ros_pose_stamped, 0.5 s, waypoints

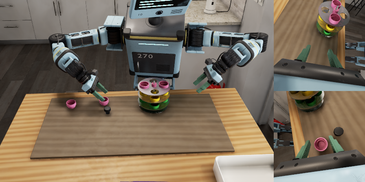R 458 -240 72, -2 67 -74, 100 1 -2, 62. L 445 245 155, 11 -66 -74, -99 -17 1, 58. Base. Camera 1614 87 920, -82 -10 -57, -12 99 -1
right_pose: {position: {x: 0.4580, y: -0.2401, z: 0.0720}, orientation: {x: -0.659, y: -0.662, z: -0.246, w: 0.260}}
right_gripper: {position: 0.0623}
left_pose: {position: {x: 0.4454, y: 0.2454, z: 0.1554}, orientation: {x: 0.715, y: -0.600, z: 0.272, w: 0.233}}
left_gripper: {position: 0.0583}
base: {forward: 0.0000, left: 0.0000, turn_left: 0.000}

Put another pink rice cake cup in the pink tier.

right_pose: {position: {x: 0.4590, y: -0.2412, z: 0.0459}, orientation: {x: -0.663, y: -0.657, z: -0.249, w: 0.259}}
left_pose: {position: {x: 0.4455, y: 0.2456, z: 0.1551}, orientation: {x: 0.715, y: -0.600, z: 0.272, w: 0.234}}
base: {forward: -0.0001, left: -0.0002, turn_left: 0.000}
